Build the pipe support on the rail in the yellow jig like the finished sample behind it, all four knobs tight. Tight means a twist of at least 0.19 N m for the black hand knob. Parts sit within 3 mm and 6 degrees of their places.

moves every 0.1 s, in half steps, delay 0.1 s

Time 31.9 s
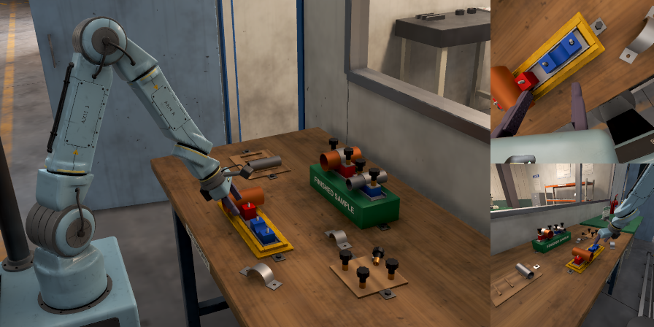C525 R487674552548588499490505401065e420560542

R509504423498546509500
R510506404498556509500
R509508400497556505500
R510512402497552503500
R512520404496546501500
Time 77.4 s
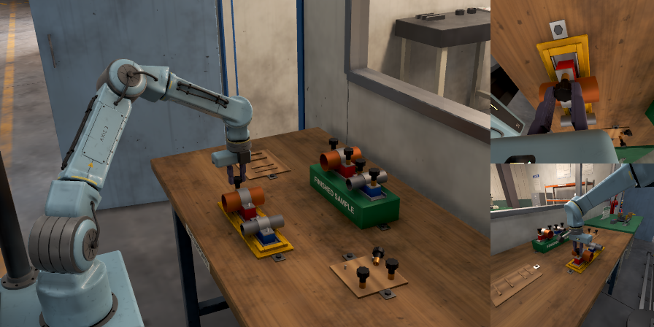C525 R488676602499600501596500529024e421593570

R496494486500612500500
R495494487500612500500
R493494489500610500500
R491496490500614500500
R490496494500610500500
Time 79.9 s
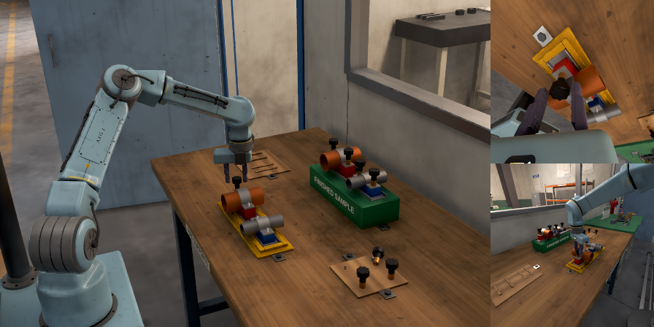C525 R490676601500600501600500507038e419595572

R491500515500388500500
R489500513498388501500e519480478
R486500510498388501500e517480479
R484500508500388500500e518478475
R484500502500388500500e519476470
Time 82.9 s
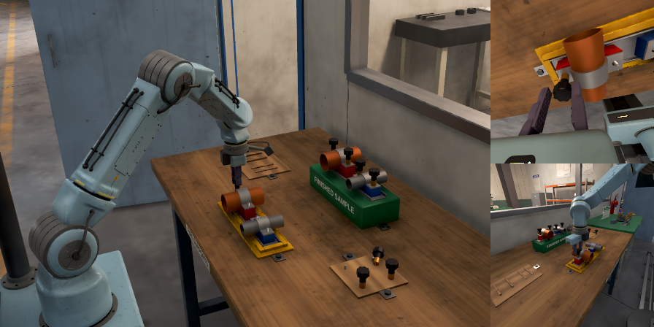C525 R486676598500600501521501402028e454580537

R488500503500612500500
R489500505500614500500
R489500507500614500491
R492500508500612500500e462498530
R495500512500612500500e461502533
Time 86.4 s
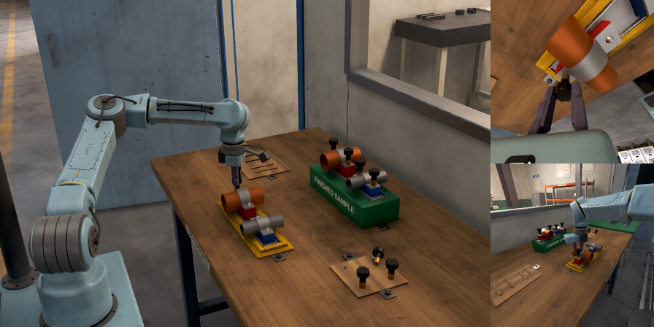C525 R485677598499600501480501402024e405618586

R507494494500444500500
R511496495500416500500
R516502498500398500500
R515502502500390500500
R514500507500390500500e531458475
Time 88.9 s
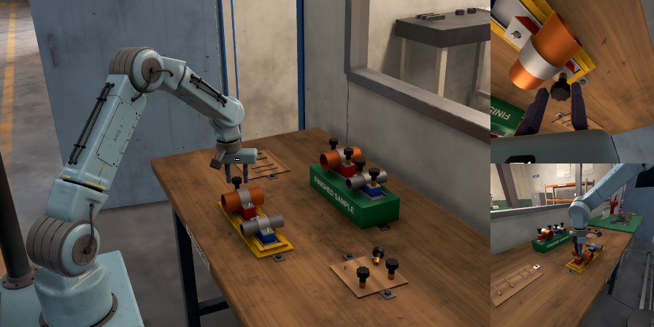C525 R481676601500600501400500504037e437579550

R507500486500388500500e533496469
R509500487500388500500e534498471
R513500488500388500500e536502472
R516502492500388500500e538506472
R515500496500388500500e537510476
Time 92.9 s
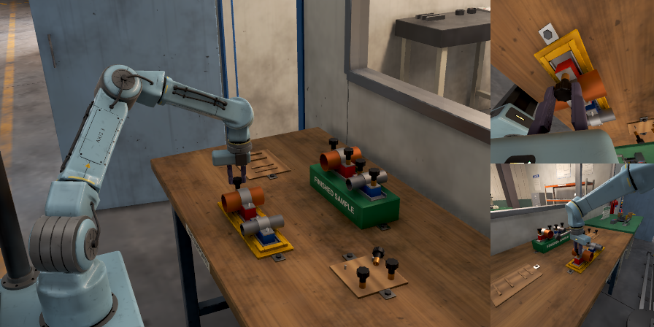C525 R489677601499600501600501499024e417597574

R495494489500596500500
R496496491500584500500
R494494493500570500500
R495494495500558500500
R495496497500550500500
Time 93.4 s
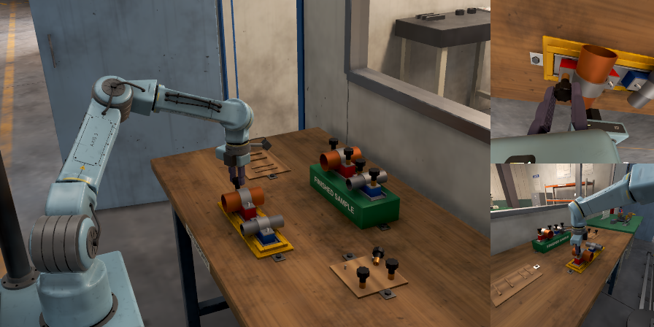C525 R488677599500600501564501424024e411605580

R495496497500544500500
R495494497500534500500e488518511
R496494499500528500500
R498494499500518500500
hold
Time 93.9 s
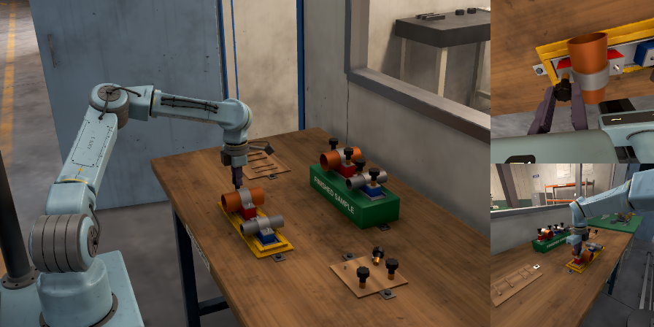C525 R487677598500600501533501406024e408610583

hold
R500500500500500500500
hold
hold
hold
R500500500500500500511
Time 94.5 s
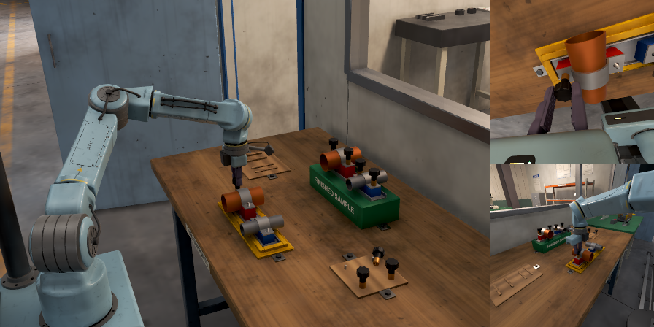C525 R487677598500600501531501405024e408611583

hold
hold
hold
R500498500
R501482496
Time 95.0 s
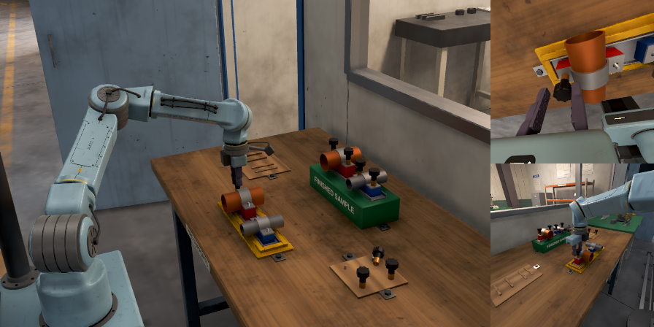C525 R487677598500600501531501405036e408611583

R505462486500498500500
R523462461500484500500
R547474434500466500500
R561490418501454502500
R563500416501446502500
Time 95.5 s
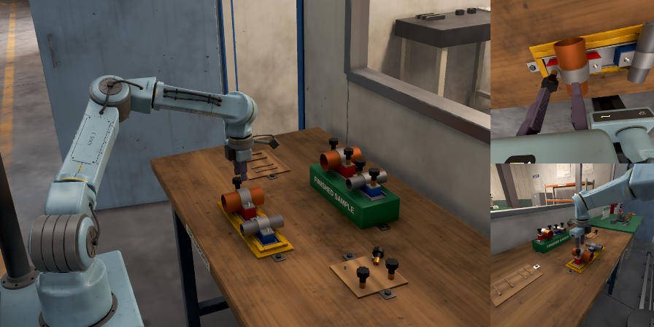C525 R490670592500600501539501408036e413603579

R565506415500440500500
R565508415498436501500
R563508416498432501500
R561506418500432500500
R558506421500432500500e567482448
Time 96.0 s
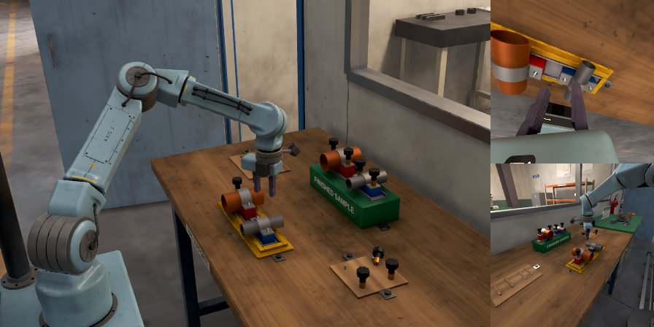C525 R510671566499600500585501448036e433593566

R559506423500430500500e565488448
R560506422500428500500
R560508420500430500500
R558508421500430500500
R558506421498430501500
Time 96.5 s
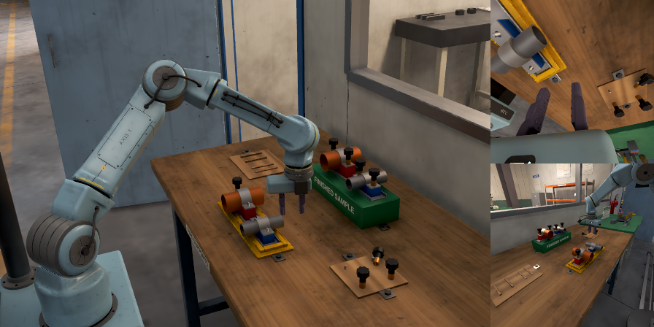C525 R526673544500600501599500512036e452589550

R561506418498430501500
R562508420500434500500
R563510417500438500500
R564510413500440500500
R561510418500448500500
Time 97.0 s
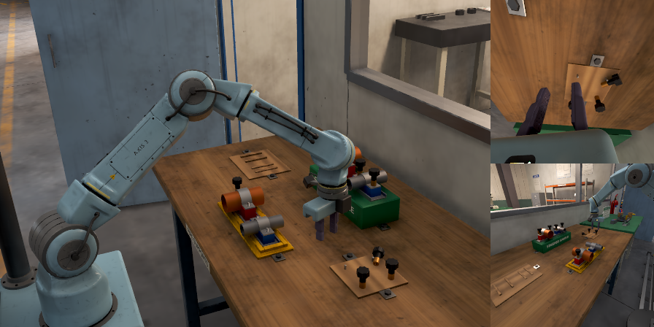C525 R544675522500600500572500569036e470591531

R557512423500456500500
R542518446500470500500
R523524469500484500500
R511518487500492500500
hold
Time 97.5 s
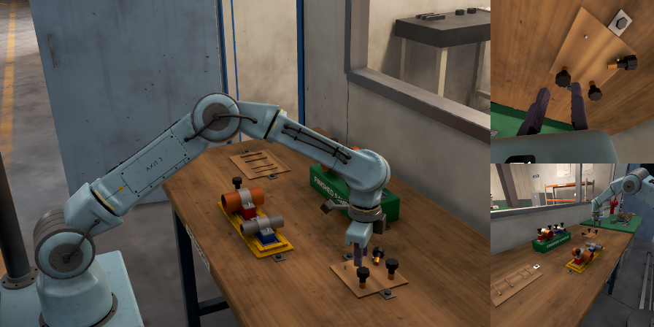C525 R557679505500600500543500590036e481599516

R500500500
hold
hold
R500518500
R499536498
R499538498
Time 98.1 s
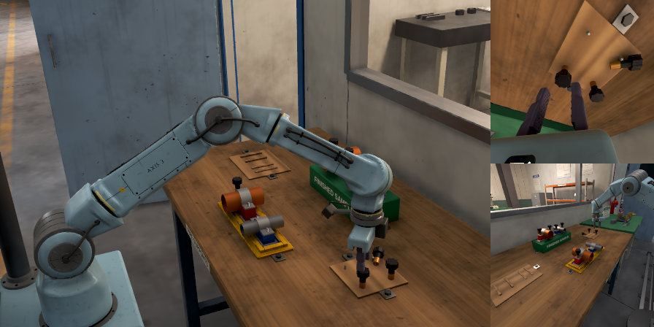C525 R557681504500600500542500591036e482600516

R499528498e506514509
R499514498499500498500
hold
hold
hold
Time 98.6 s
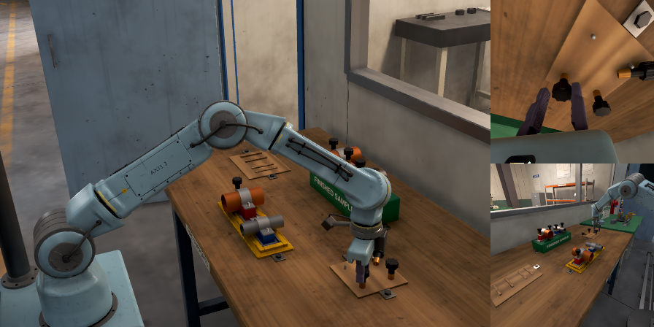C525 R557688504500600500542500591036e484603517

R500500500500500500482
hold
hold
hold
hold
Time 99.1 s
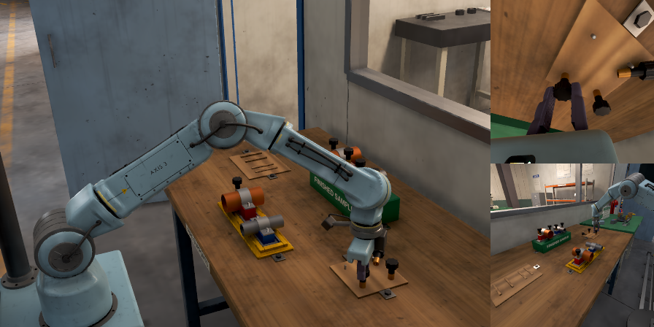C525 R557688504500600500542500591025e484603517

hold
R500498500500500500490
R500490500
R500476500
R500460500500492500500
R499446502500480500500
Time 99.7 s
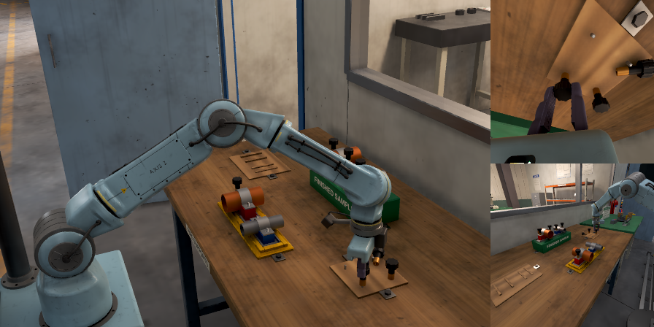C525 R557685504500600500542500591024e483602517

R489432513501460502500
R476428529501442502500
R463442543500432500500
R456462555500428500500
R452482556500430500500
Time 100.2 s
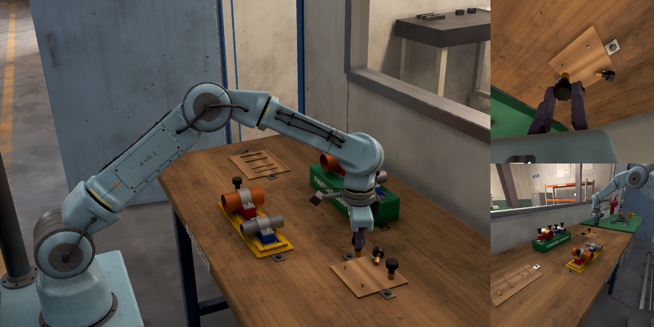C525 R552669509500600500501500600024e476590515

R454494553501430502500
R456498553501430502500
R459500550500430500500
R457500550500430500500
R458498546500432500500
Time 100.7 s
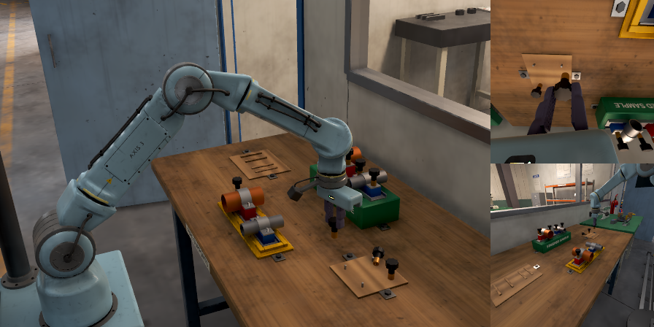C525 R540666524500600500438500578024e466580516

R461500547501430502500
R461500547501428502500e479486506
R462500545500430500500
R460500545500430500500
R462500545500432500500
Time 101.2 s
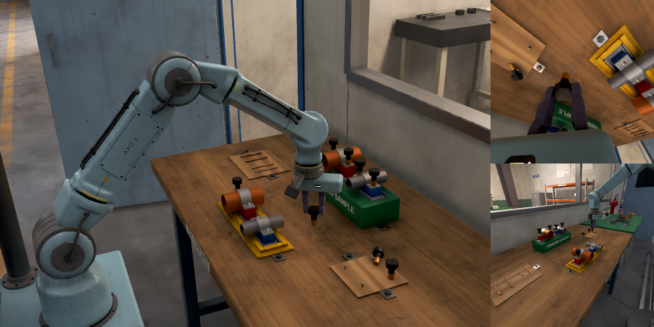C525 R528666537500600500402500522024e460576517

R463500547501430502500
R461500547501430502500
R459500548500430500500
R459500548502430499500
R457500550502430501500
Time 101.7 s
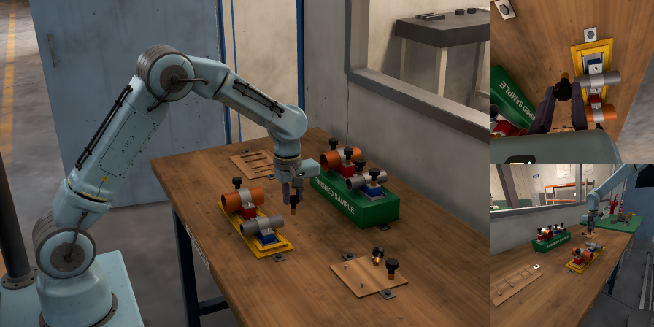C525 R517666550500600500410500456024e456573517

R455500551501430502500
R454500553500430500500
R451500558500430500500
R450502561500432500500
R445508566500432500500
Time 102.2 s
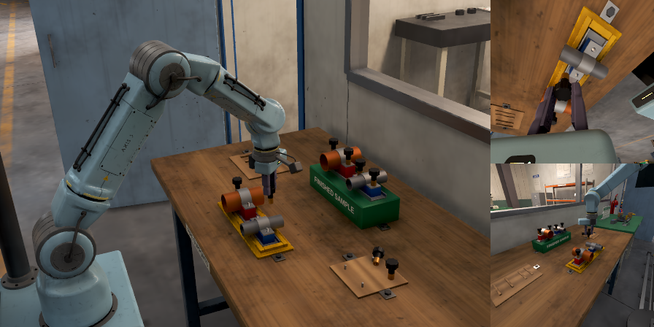C525 R505666564500600500457500410024e454571518

R446514564501438502500
R462522545501456502500
R484528519500480500500
R495522505500492500500
R499508502500496500500
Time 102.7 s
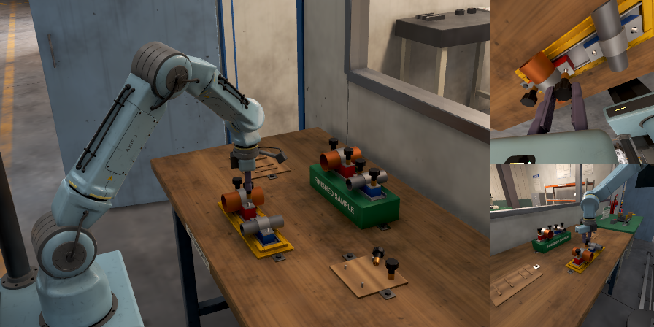C525 R494671577500600500503500400024e455574523

R500502500
hold
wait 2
R500502500
R498504501501500502500
R498506499
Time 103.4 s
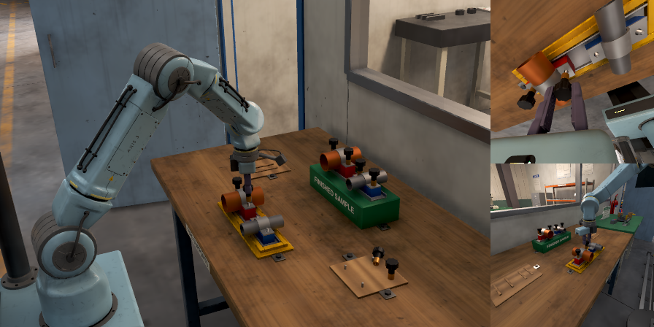C525 R494672578500600500505500400024e455574524

R499506498
R500508500
R500510500
R500508500
R500504500
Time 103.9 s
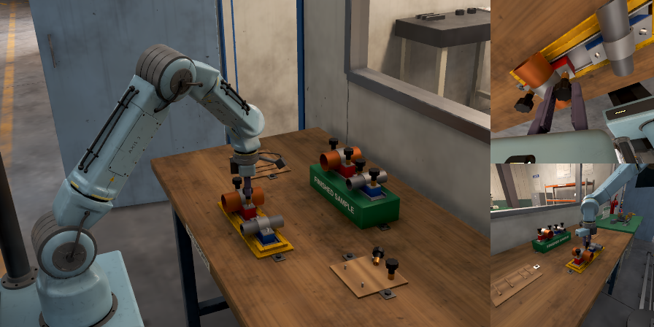C525 R493675578499600500505500400024e456575524

R500502500
hold
hold
R498502501500526500500
R494502502500554500500e480494518
R492502502500580500500
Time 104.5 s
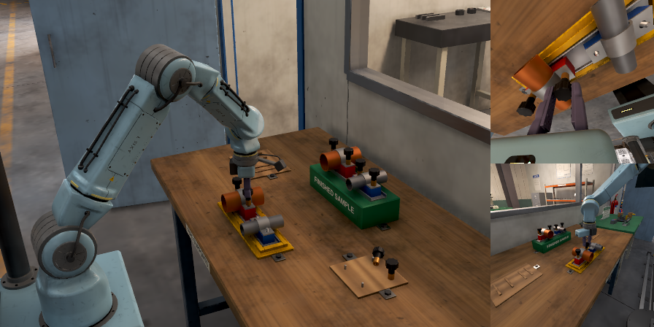C525 R493675578499600500491500400024e456575524

R491502504500600500500
R491500506500610500500
R492500508500610500500
R494500510500610500500
R497500511500610500500
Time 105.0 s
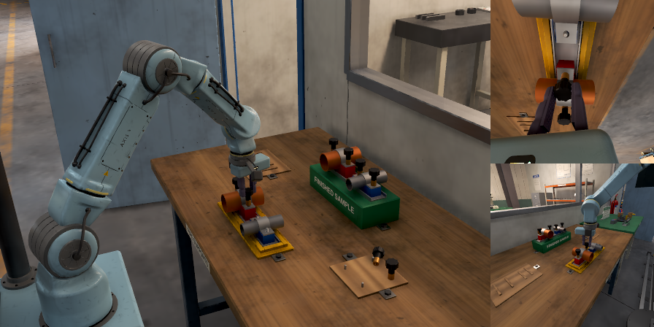C525 R490675579499600501413500450024e448573531

R499500513500610500500
R501500512500610500500
R505500511500610500500e473506538
R507500511500612500500
R509500510500610500500
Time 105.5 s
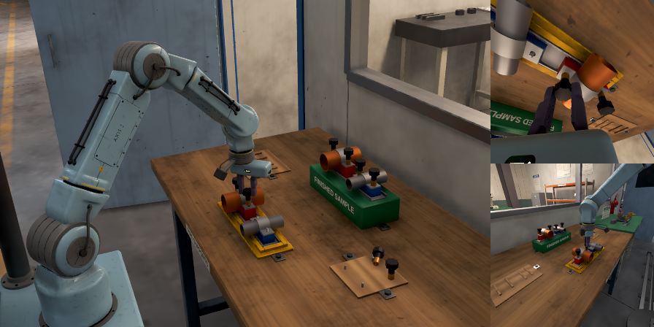C525 R490675582500600502414499551024e441574540

R510500508500608500500
R512500505500610500500
R513498503500612500500
R513498501500610500500
R512498499500610500500
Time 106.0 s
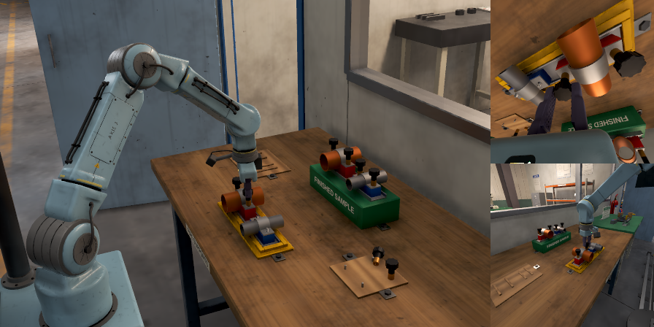C525 R493675584500600501502499600024e435577549

R511498495500608500500e477522537
R511498493500608500500e475524539
R510498491500608500500
R508498490500610500500
R505498488500610500500
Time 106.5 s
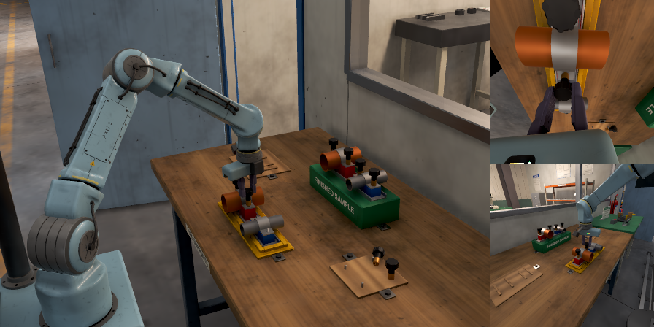C525 R496676582500600500587499550024e429583560

R503498489500612500500
R499496488500610500500
R497496488499610498500
R495496489499608498500
R494496491500610500500
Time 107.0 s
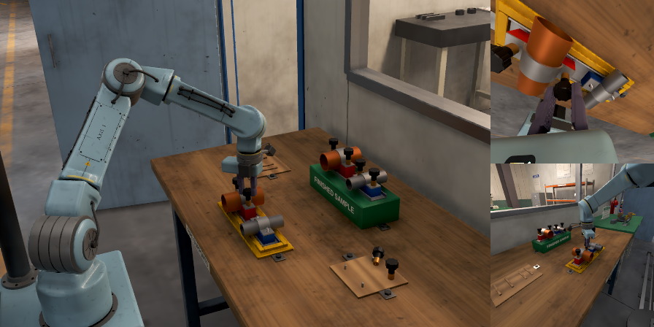C525 R496676579500600500586500449024e422591569

R492496492500610500500e471546539
R490496494499610498500
R489496497499610498500
R489496499500608500500
R490496501499590498500
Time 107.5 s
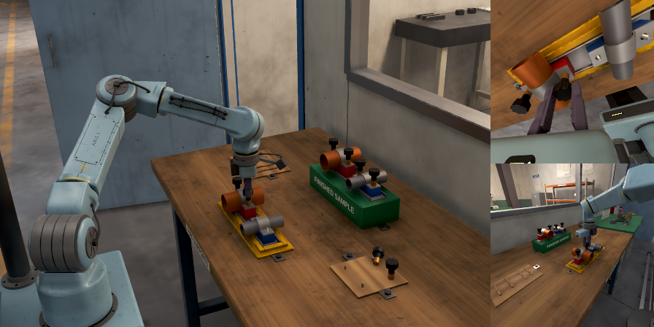C525 R493676578498600500500500400024e415604579

R492494500499566498500e482554527
R496494501500536500500e489546521
hold
hold
R503494497499472498513
